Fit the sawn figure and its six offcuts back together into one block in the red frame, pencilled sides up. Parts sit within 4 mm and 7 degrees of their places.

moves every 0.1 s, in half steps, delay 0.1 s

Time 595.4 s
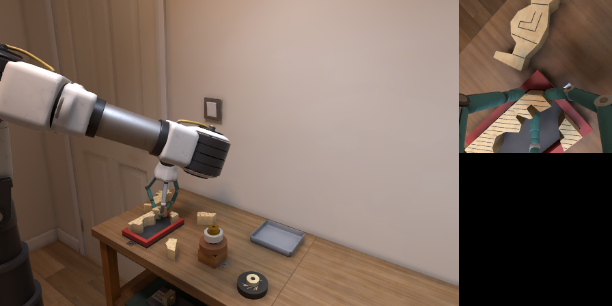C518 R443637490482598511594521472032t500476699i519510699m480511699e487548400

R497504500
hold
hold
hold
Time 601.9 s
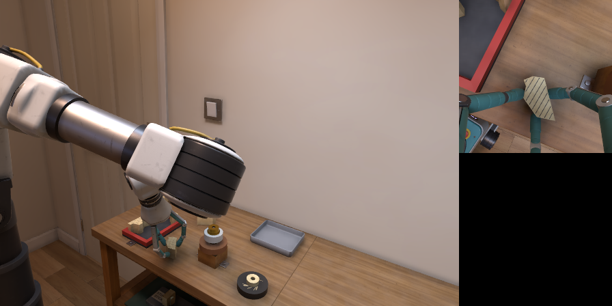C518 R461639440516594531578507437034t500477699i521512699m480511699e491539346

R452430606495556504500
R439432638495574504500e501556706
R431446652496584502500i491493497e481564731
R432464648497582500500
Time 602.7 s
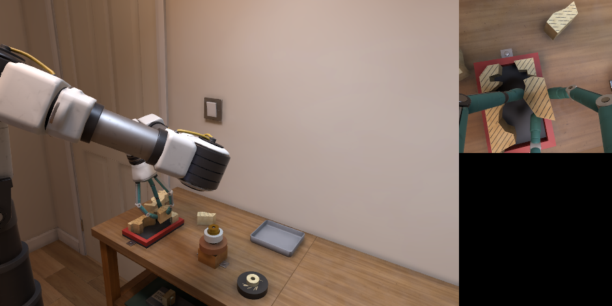C518 R447627471528595513527505404034t500477699i521512699m481511699e487553394

hold
hold
hold
hold
R496506502
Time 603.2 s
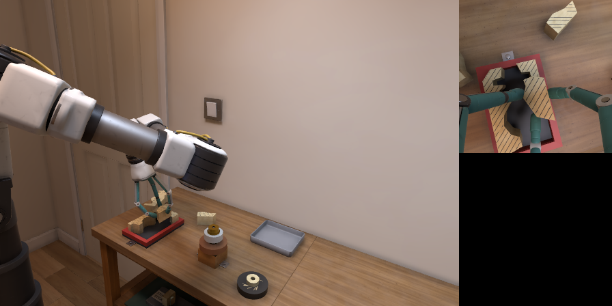C518 R447627472528595513524506403034t500477699i521512699m481511699e486554397

R496516502500502503500
R498526503
R499530502
R500532503
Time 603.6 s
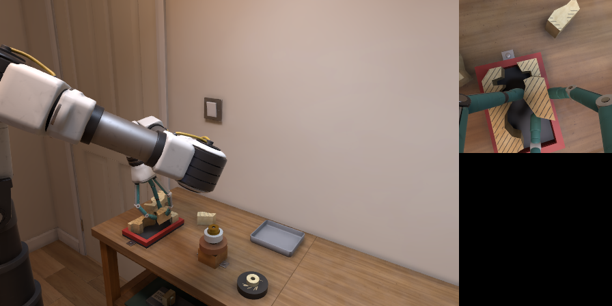C518 R447630472527595513523506403034t500477699i521512699m481511699e485555397

R502532501
R500532500
R498528499
R498522499
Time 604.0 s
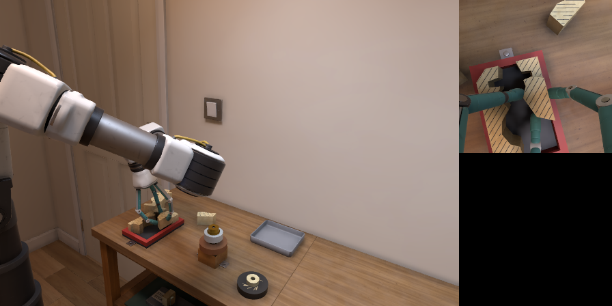C518 R447635473527595513523506403034t500477699i521512699m481511699e485557396

R500518497
R498512499
R498510499
hold
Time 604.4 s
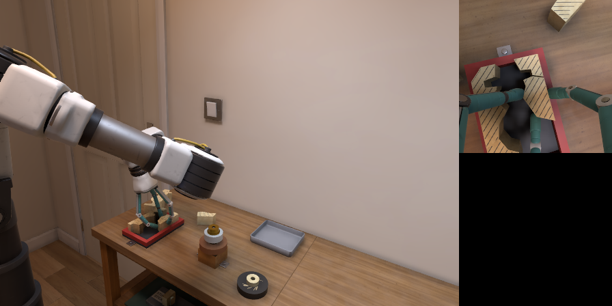C518 R447638472527595513523506403034t500477699i521512699m481511699e484558395

hold
Ri491495497m506496498
Rt500505499i492495498m505497499
Rt500506498i491495497m506496498
Ri490494497
Rt500505499i492495498m505497499
Rt500501500i498498500m502499500
Rt500499500i501500500m499500500
Rt500499500i501501500m499501500
Rt500498500i501501500m498501500
Rt500498500i502501500m498502500
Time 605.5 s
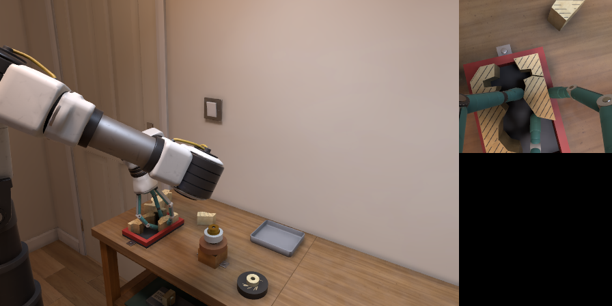C518 R447639472527595513523506403037t500475699i523513700m479512699e484559395

Rt500497500m497502500
Rm497502500
Rm498501500
hold
R498496499
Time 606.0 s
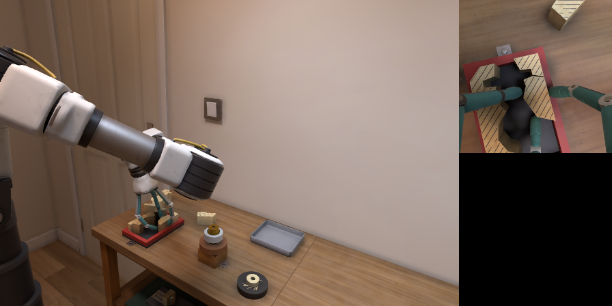C518 R447639472527595513523506403044t500472699i524514700m476514700e484559395

R498488499
R498476499
R499460502500502500500
R507448505502506501500t500498500i502501500m499501500
R533446516508524506500
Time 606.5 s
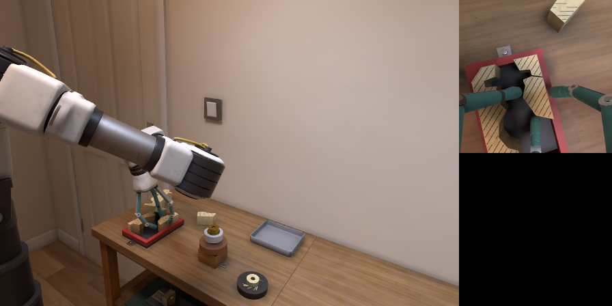C518 R447636472527595513523506403044t500472699i524514700m475514700e484558395

R567450530516548512500
R607464546527576521500m499500500
R639480559532596527500
R658498567535606530500m512490498
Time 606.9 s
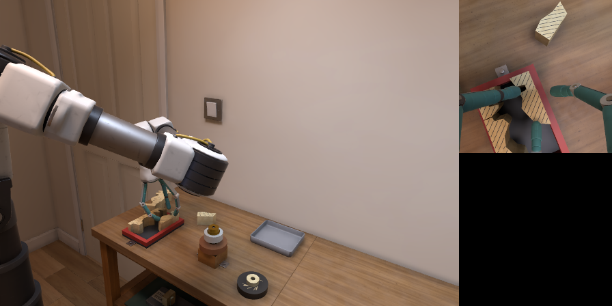C518 R454629475524596513504513401056t500470699i526515700m463524701e486555392

R662516568533604526500m527477498
R638526558527584517500m545462498
R583528534518556513500m515487498
R540512516511532505500m498500501
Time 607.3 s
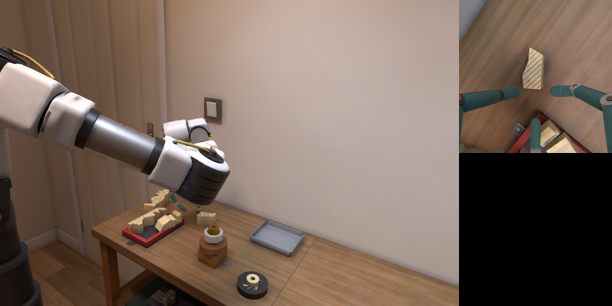C518 R476630485516597517452523415044t500470699i526515700m478513699e487557387

Rm492504502
hold
hold
hold
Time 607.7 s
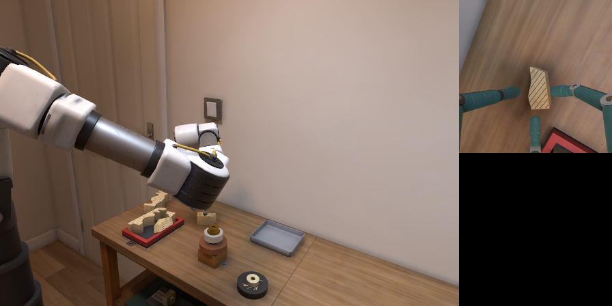C518 R481631488516597519441525424046t500470699i526515700m475514700e486558386

hold
R496506499
R496516499
R494530501502498501500
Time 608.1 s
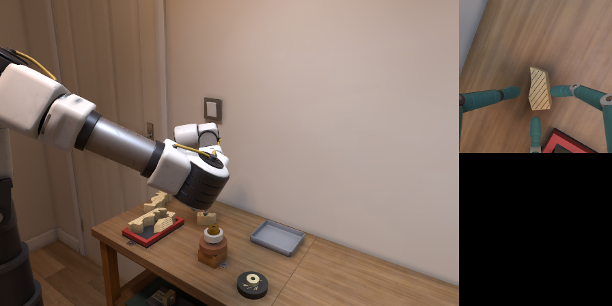C518 R481632488517597520440526424047t500470699i526515700m475515700e486558386

R494540501t500502500i497499500m502499500
R494540501i495498499m504498499
R497534500t500507499i490495498m509495498
R497522500501500498500t500501500i498499500m501499500
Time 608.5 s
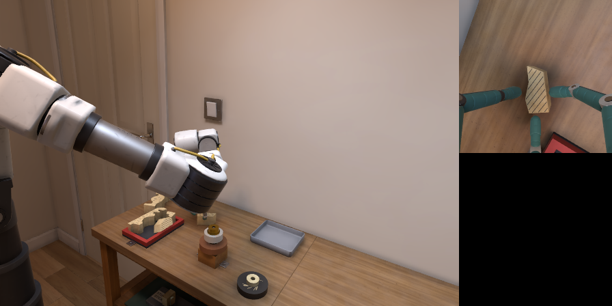C518 R481637488516597520441526424042t500471699i523514700m477514699e485560386

Ri503501501m497502501
Rt500498501i505502501
Rt500502500i498498500m502499500
Rt500505500i495497500m504497500
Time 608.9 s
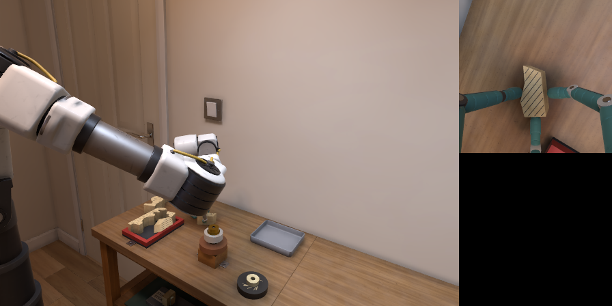C518 R481640488516597520441526424041t500472699i523513700m477513699e484561386

Rt500505500
Rt500499500i499500500m504498500
Rt500502499i497498499m503499499
Rt500507498i491495497m507496498
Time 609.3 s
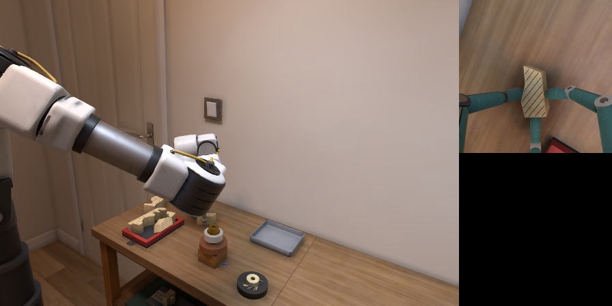C518 R481640488516596521441526424034t500475700i520511700m481511700e484561386

Rt500506499i493496498m504497499
Rm504497499
Ri495495498
hold
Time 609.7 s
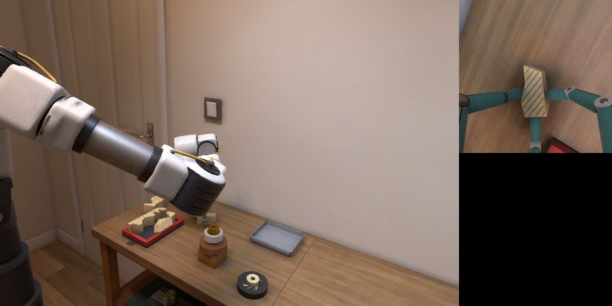C518 R481640488516596521441526424032t500476699i518511699m482511699e484561386

hold
R498488499
R495476497500498500500
R482456487500490500500
R464442475497478500500
R436432455494458501500
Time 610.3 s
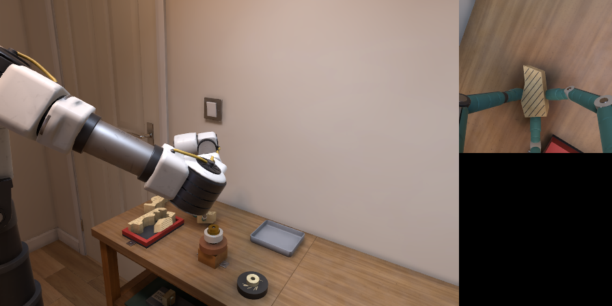C518 R480638488516596521442526423032t500476699i518511699m482511699e485561385

R409430435494440501500
R385440416494424501500
R369454405496414502500
R363472399497408500500t500506498i494494498m506496498
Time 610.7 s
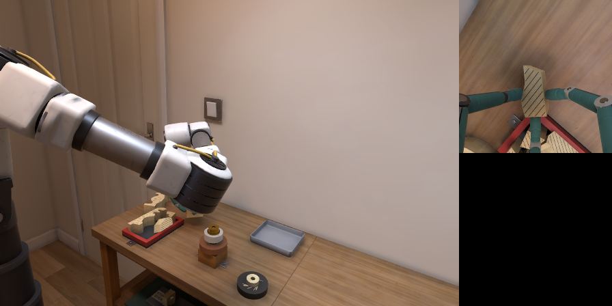C518 R469628480510597522464525410032t500476699i518511699m482511699e488556379

R362486400499408502500i493493498m507496498
R375496410502416501500t500507498
R392504421502428501500e501488450
R422508445502448501500i492493497m506495498e502492462
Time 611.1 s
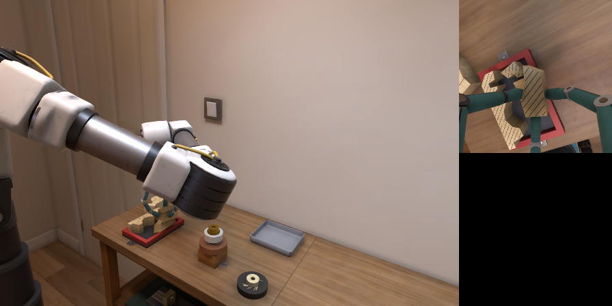C518 R449625465500597524508524403031t500476699i519510700m482511699e489554369

R447510465502468501500t500505499i495495498m503497499
R471508482500484500500
R486504492500492500500
hold
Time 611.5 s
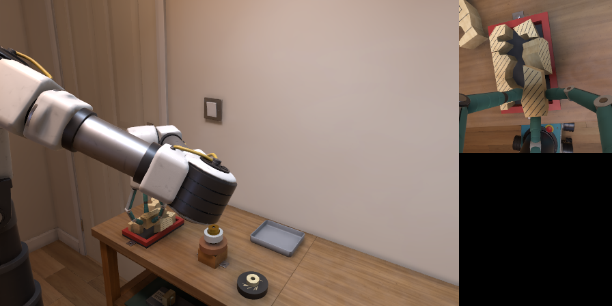C518 R438626458494597524530525408031t500476699i519511700m482511699e490554365

hold
hold
hold
R498508499498502499500
R497516498496504499500
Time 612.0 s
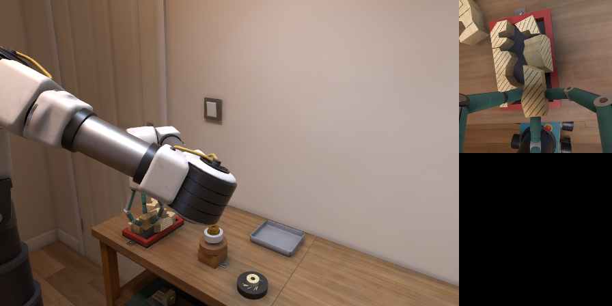C518 R438627457493597524531525408031t500476699i519511700m482511699e489554365

R497526498
R497530500
R499534502
R500534500
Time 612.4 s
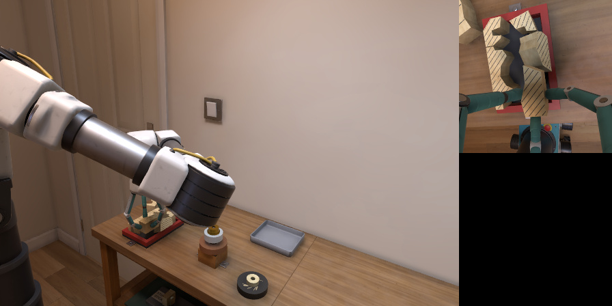C518 R438631457494597522530523407031t500476699i519511700m482511699e489555365

R500532500
R500528500
R500524500
R500518500501502498500
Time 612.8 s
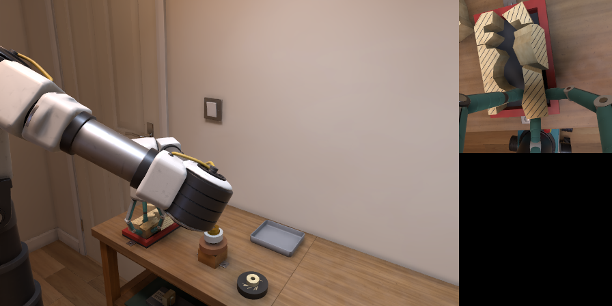C518 R438635457494597522530523407031t500477699i519510699m482511699e488557365

R500514500
R498510499
Rt500505499i494495498m504495498
Ri493495498m505494498
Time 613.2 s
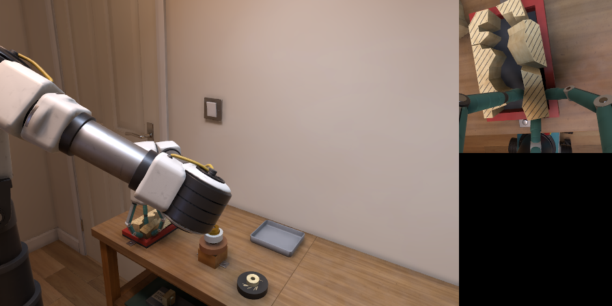C518 R439638457494597523529524407031t500477699i518510699m482511699e487558364

Rt500506499m506494498
Ri493495498
hold
Ri494495498
R499500502
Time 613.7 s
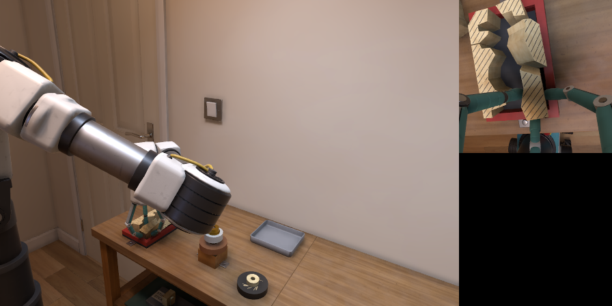C518 R438638457494597523529524407031t500476699i518509699m482510699e487558364

R499490502
R499476502
R499454502
R499432502i495496499m505495498
R504420505t500505499i496497499m503497499
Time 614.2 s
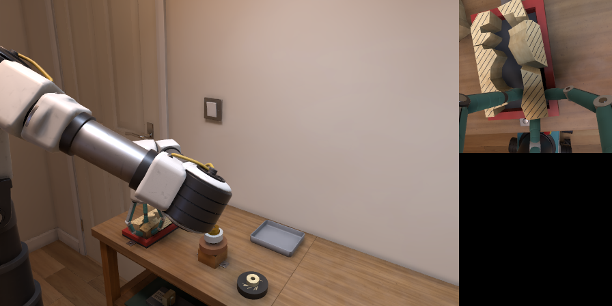C518 R439636457495597523529524407031t500476699i518509699m482510699e488557365

R514416515497498500500t500506499
R541428536496496499500
R569442561493494500500
R598470586492492501500
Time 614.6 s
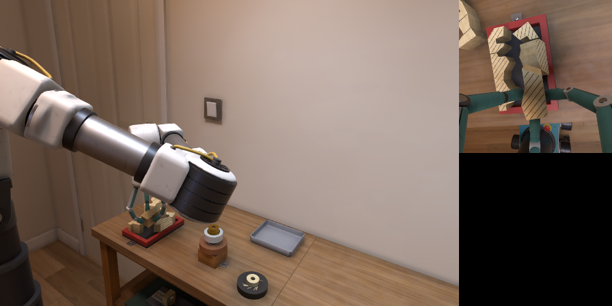C518 R441624459495597522530523407031t500476699i518510699m481510699e490553367

R621496605490490500500
R635528617489490502500
R638552620490490500500
R628570610490490500500i496495498m504497498
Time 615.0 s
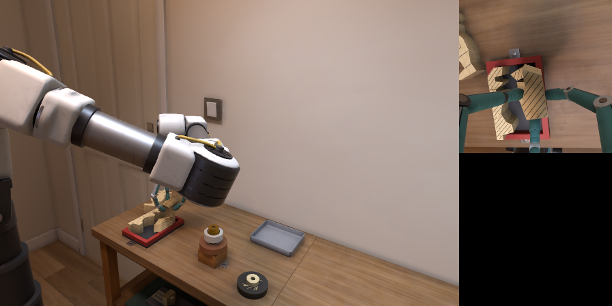C518 R457622473493598517534518408031t500476699i518510699m481510699e491551377

R612576594493492500500t500507498i495494498m506496498
R580570567494494498500
R552558541i494494498m507495498
R525536520500498497500
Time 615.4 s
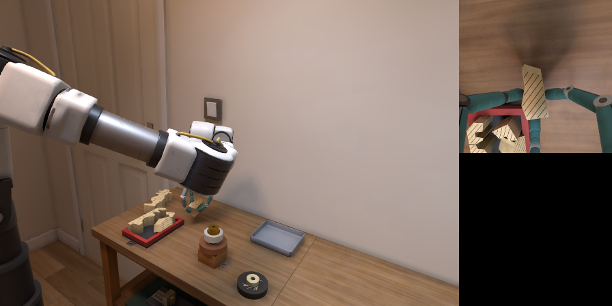C518 R475633488491599511538514408031t500476699i518510699m482510699e488553391

Rt500505498i495495498m505496498
Rt500504499i496496499m503497499
Rt500506499
R497500500
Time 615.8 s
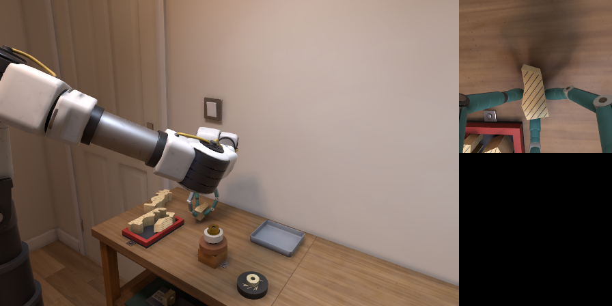C518 R479637491491599510539513409031t500476699i518510699m482510699e487554394

R497498500
R497498500
R497500500497498498500
R494504501492496494500
R493508503487494491500
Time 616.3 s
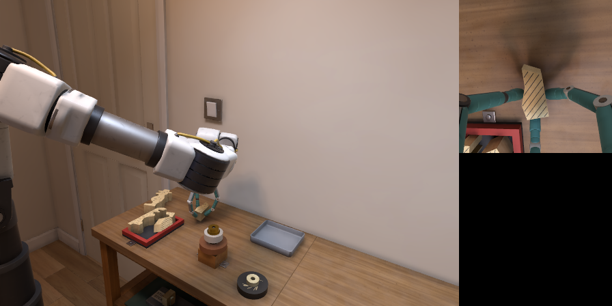C518 R479638491492599510539512409031t500476699i519510700m482510699e486554394

R490512503482492487500
R490512503482492487500
R492510501484494488500
R493506500489496492500
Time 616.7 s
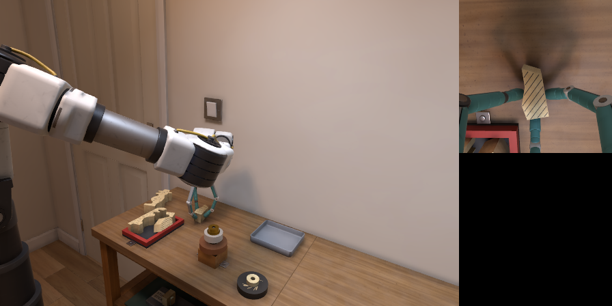C518 R478640490497600502543503410031t500476699i519510700m482510699e485553400

hold
hold
R498498499
hold
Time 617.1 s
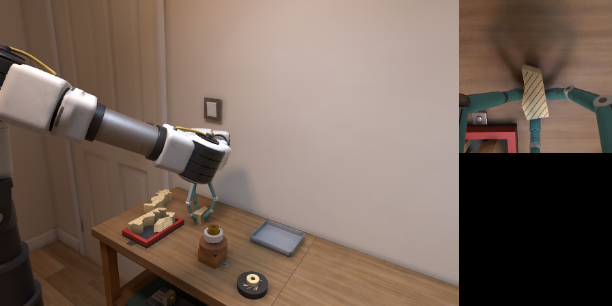C518 R478641490500600498544498410031t500476699i519510700m482510699e484553404

hold
Rt500503499i498498499m501498499
Rt500499500i500500501m500500501
R497498500i501500500m499500500
Rt500499500i502501500m499501500
Rt500498500m498501499
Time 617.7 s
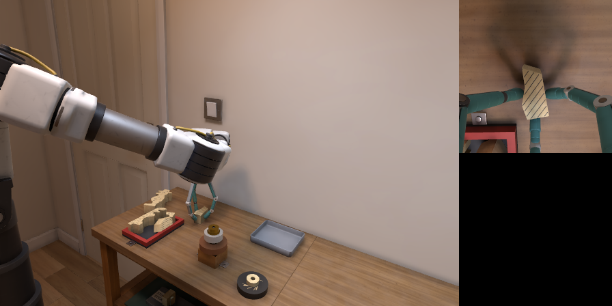C518 R478641490500600498544498410033t500475699i519511700m481511699e484553404

Rt500497500i503501500m497502500
Rt500496500i506503500m495503500
Ri505503500
Rm497502500
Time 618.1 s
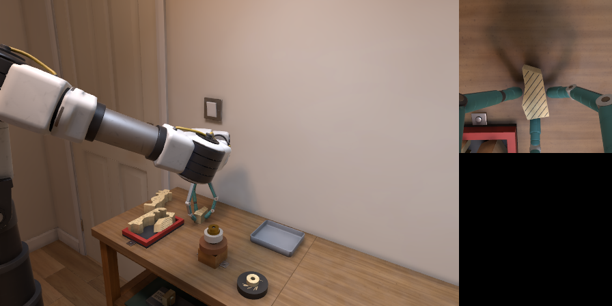C518 R478641490500600498544498410041t500471699i523512700m477513699e484553404

hold
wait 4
R498492499t500494500i504503499m495503500
R498484499499500502500t500489500i509506499m490506500
R497470498t500485500i513508500m487508500
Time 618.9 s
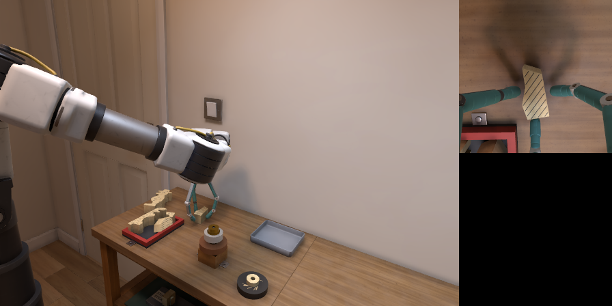C518 R478641490500600498544498410050t500468699i527515700m473515699e484553404

R497454498500502500500t500484500i515509500m486509500
R486444495503516500500t500484500i515509500m485509500
R470438494505540496500t500489500
R448446487509568494500i505503500
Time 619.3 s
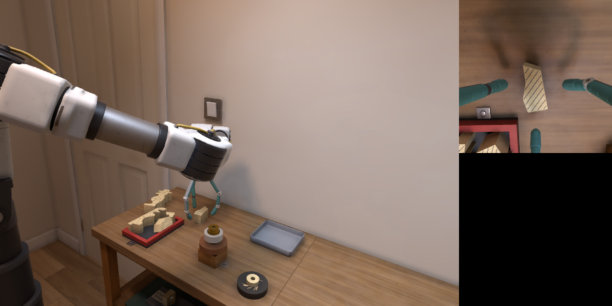C518 R478634490500600498541498409097t500445700i548527699m453528699e486550402

R429458482513592492500
R420476478517606493500
R420492478518608495500
R432502482517592497500
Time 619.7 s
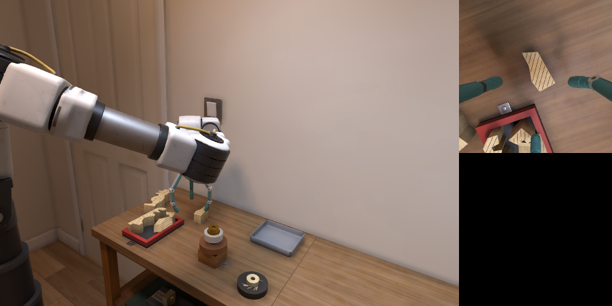C518 R468629488504600504497505400103t500442700i550529700m450529699e486552397

R450508487513568499500
R469508492507540500500
R482504497504520501500
hold
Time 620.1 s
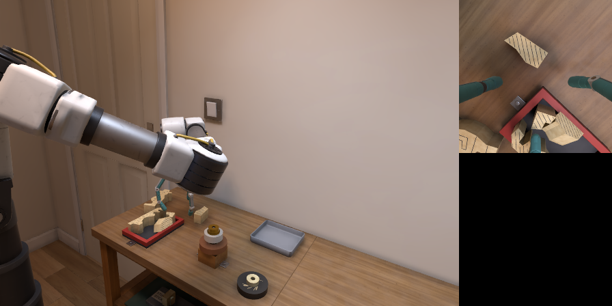C518 R462630486507599509464511407103t500442700i550529700m450529699e486556395

hold
R496498499500502500500
hold
hold
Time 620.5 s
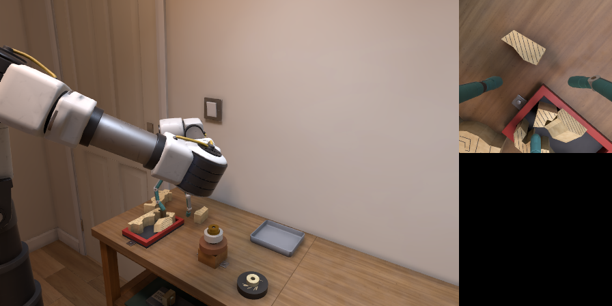C518 R461630486507599510461512409103t500442700i550529700m450529699e485556395

R497498500
R497502500
R497510500
R497520500
R497532500
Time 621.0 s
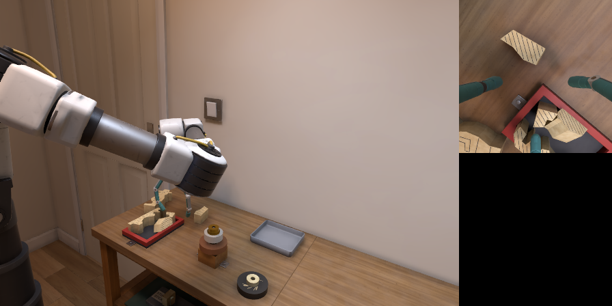C518 R461630486507599509460512409103t500442700i550529700m450529699e485556395

R498540499
R498544499
R498540499
R498532499
